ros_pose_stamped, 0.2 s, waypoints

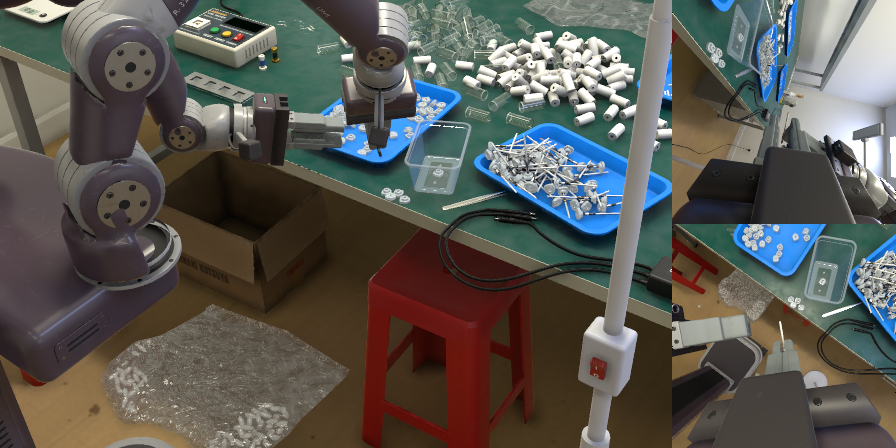R 464 -266 188, 29 29 -91, 72 -70 0, 3. L 455 -194 176, 70 -69 -20, 14 -14 98, 16. Camera -429 -961 900, 60 53 -61, 62 -78 -7
right_pose: {position: {x: 0.4639, y: -0.2658, z: 0.1879}, orientation: {x: -0.900, y: -0.382, z: -0.195, w: 0.080}}
right_gripper: {position: 0.0033}
left_pose: {position: {x: 0.4546, y: -0.1936, z: 0.1758}, orientation: {x: 0.713, y: 0.301, z: 0.245, w: 0.584}}
left_gripper: {position: 0.0158}

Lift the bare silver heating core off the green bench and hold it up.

right_pose: {position: {x: 0.4637, y: -0.2657, z: 0.1872}, orientation: {x: -0.903, y: -0.376, z: -0.193, w: 0.080}}
right_gripper: {position: 0.0036}
left_pose: {position: {x: 0.4626, y: -0.2008, z: 0.1763}, orientation: {x: 0.718, y: 0.299, z: 0.245, w: 0.579}}
